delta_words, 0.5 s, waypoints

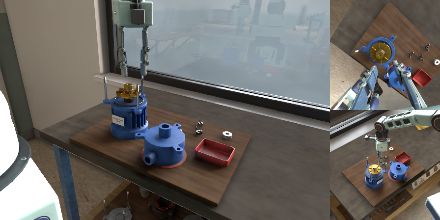R -86 184 677, 0 100 0, 91 0 42, 46. Base. Camera 423, 2 42 91, 100 -4 0

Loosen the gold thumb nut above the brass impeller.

R left 21 down 12 away 24 cw 32 B500500500
